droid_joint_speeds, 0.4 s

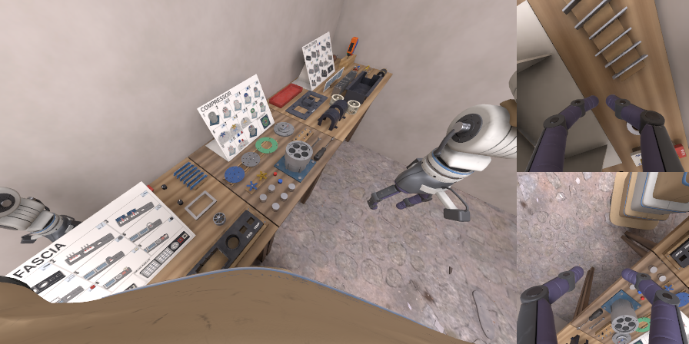R joints 112 51 -103 133 -84 13 76, 293 -300 333, 0 0 -100, -9 100 0, 50, tips 0 -34 146, 0 33 147. L joints 58 82 -107 78 -41 5 -58, 204 616 84, 0 0 -100, 84 54 0, 9, tips 0 12 146, 0 -13 147. Torso joints 688. Base. Camera 87 7 727, 58 4 -81, 8 -100 0

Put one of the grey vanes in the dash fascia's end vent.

[-0.01, 0.00, 0.00, 0.00, 0.00, -0.01, 0.00, 0.61, 0.000, 0.000, 0.000, 0.000, 0.000, 0.000, 0.09, -0.05, -0.12, -0.13, 0.01, 0.10, 1.14, 0.93, 0.000, 0.000, 0.000, 0.000, 0.000, 0.000, 0.002, 0.000, 0.000, 0.000]
